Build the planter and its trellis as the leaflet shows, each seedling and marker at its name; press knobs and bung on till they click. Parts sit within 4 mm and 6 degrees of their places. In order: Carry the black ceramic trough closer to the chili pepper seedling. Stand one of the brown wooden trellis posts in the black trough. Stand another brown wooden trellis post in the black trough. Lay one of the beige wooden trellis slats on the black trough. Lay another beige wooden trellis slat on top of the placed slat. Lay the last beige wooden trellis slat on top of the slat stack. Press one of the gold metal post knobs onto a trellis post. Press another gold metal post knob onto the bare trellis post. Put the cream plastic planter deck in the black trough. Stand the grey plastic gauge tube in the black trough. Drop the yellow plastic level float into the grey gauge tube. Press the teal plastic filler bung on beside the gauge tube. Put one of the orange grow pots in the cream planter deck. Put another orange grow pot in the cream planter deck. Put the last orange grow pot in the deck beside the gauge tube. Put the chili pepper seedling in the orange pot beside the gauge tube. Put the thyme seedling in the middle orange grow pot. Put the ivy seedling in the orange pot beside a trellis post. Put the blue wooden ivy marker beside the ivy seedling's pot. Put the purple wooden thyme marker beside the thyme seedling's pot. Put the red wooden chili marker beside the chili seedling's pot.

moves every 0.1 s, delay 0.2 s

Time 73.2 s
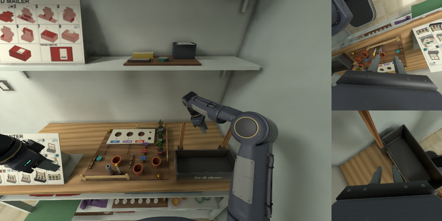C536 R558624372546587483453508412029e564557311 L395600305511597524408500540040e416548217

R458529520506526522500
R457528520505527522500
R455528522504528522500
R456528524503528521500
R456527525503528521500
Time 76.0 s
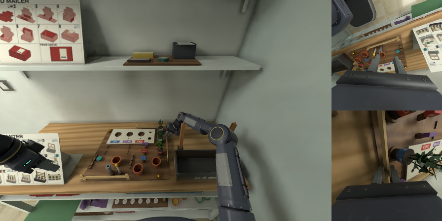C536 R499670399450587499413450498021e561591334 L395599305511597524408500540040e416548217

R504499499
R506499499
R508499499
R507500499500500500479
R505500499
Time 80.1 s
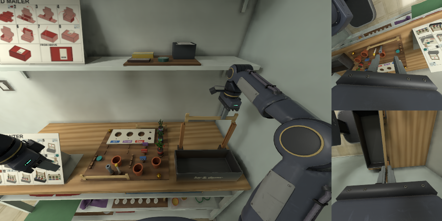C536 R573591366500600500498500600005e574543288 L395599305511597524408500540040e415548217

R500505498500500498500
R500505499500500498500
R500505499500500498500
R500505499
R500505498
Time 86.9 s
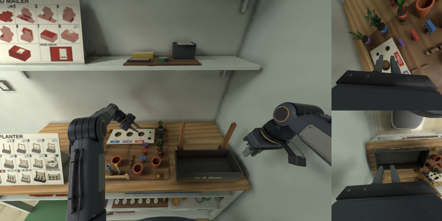C536 R585601319496599515401498487021e576539232 L452644396559580512460542419020e435568319

R503493485501486499500 L524518540497483489500
R501496489501491500500 L519514531498486491500
R501497494500496500500 L512509523499490493500
L508505515500494496500
L503501507500497498500
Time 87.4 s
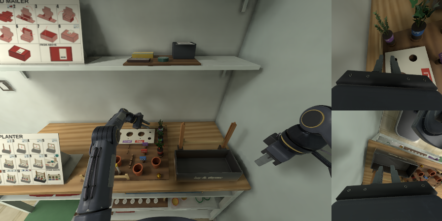C536 R588597309492598516410500456021e575542223 L465656418569568526495539408020e437589330

L501499501
hold
hold
hold
hold
L498499499
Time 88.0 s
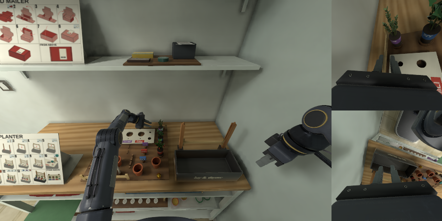C536 R588597309492598516411500455021e576542223 L467657422570565529502539408020e438594332

R499500499
hold
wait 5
L509506503
L518513508
R500499499 L524519510
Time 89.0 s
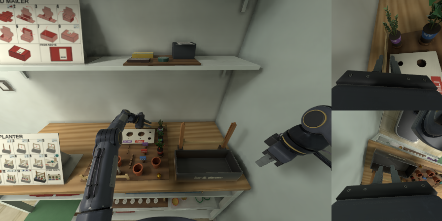C536 R588597309492598516411500455021e576542223 L467657423570565529502539408020e437594332

L522519509
L518515506
L513510504
L506504502
L502501500
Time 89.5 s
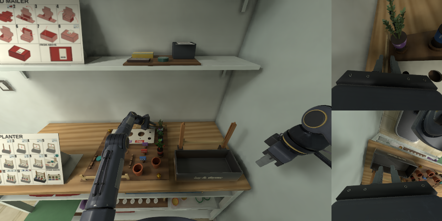C536 R588597309492598516411500455021e575542223 L477666427570566528501538408020e443606335

hold
hold
L500500496
L500500494
L500499493
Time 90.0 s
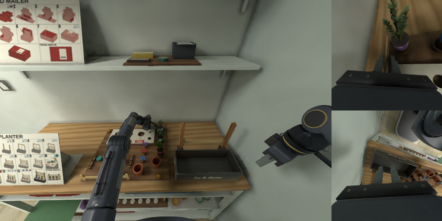C536 R588597309492598516411500455021e575542223 L479667428570565529502539408020e443609335

L499499494501500500480
hold
L499499498500500500500
hold
hold
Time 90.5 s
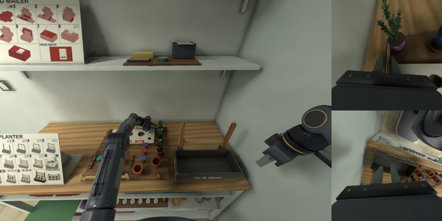C536 R588597309492598516411500455021e575542223 L479668426570565529502539408020e443603335

hold
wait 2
L500497498
L500487499
L500476500
L500468503501498501500
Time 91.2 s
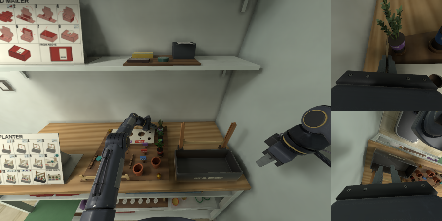C536 R588597309492598516411500455021e575542223 L479668426570565529502539408005e443603335

L501463507502496501500
L504457511503494500500
L507454512503494500500
L515452508502494501500
L524450502501495501500
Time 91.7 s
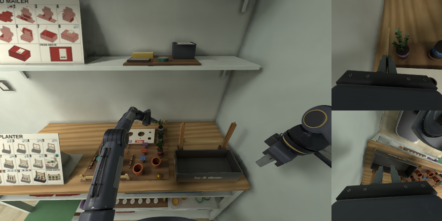C536 R588597309492598516411500455021e575542223 L480651429568565534506541409005e444594333

L535454491499498501500e525472489
L543457481497501501500
L548464473494502501500
L550467468493503500500
L550471465493504500500
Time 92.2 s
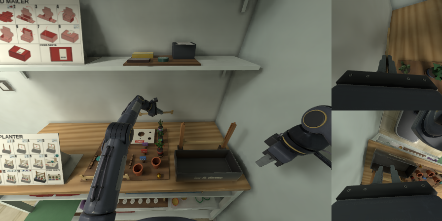C536 R588597309492598516411500455021e575542223 L494628428565566538511541410005e454581328

L550472463493504500500
L548473463493503500500
L548472463493503500500
L548472462494503500500
L548473462495503500500
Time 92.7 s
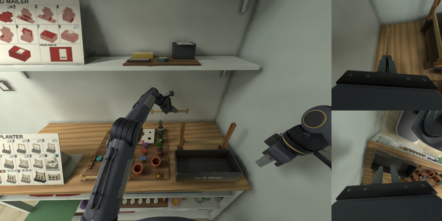C536 R588597309492598515411500455021e575542223 L523612409567570525505528404005e469567317

L549474460495503499500
L547475460494503499500
L545477458493502499500
L542479457493501499500
L538481457492501498500e519493481
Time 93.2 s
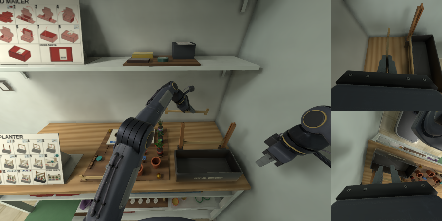C536 R588597309492598516411500455021e575542223 L548599390568572514501518402005e479562309

L531485461492500498500e515494483
L523489468493499499500
R498499499 L518490472494499499500
L513493478495499499500
L510495483496499499500
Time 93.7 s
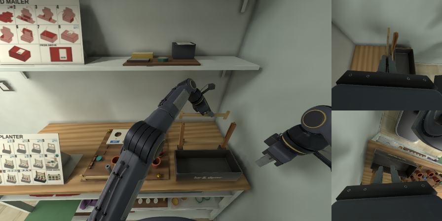C536 R588597309492598515411500455021e575542223 L564591372570572505501506400005e485559301

L505496490
L501498496
hold
hold
hold
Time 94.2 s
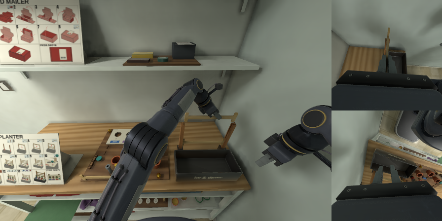C536 R588597309492598516411500455021e575542223 L569589366570571502502500400005e487557298

hold
L498499499
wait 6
L498500498
L499503498
L499504499
L499505499
L499505499
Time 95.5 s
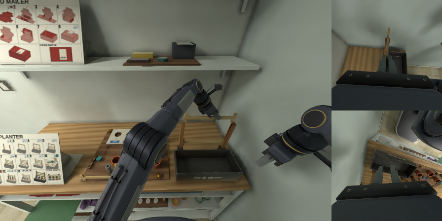C536 R588597309492598516411500455021e575542223 L569590365570571502502500400005e487557298

L499505498
L499505498
L499505499
L499505499
L499505499
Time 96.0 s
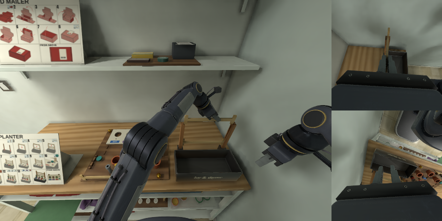C536 R588597309492598516411500455021e575542223 L569593365570571502502500400005e487557298

L499505498
L499505498
hold
L499500499
hold
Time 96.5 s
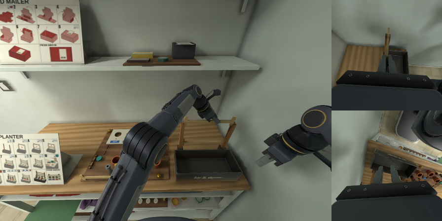C536 R588597309492598516411500455021e575542223 L569597365570571502502500400005e487557298

hold
L499509499
L499520499
L499527499499501500500
L498528498
L498529499500500500500
